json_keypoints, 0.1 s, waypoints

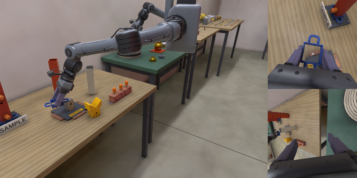R 421 -228 296, 31 53 -79, -10 -81 -58, 94. L 559 607 129, 36 39 -85, 73 -69 0, 59. Base. Camera -74 1306 629, 26 -85 -45, -95 -30 1
{"right": {"points": [384.0, -291.9, 390.2, 427.2, -182.3, 328.7, 415.4, -274.2, 262.4]}, "left": {"points": [515.0, 560.7, 230.1, 587.3, 580.4, 128.4, 530.1, 634.6, 128.8]}, "base": [0.0, 0.0, 0.000]}

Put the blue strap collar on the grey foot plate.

{"right": {"points": [384.7, -291.3, 391.5, 427.2, -181.9, 329.3, 415.7, -274.3, 263.5]}, "left": {"points": [529.3, 517.7, 239.4, 592.5, 554.9, 138.4, 533.8, 590.9, 138.4]}, "base": [0.4, 0.0, 0.000]}
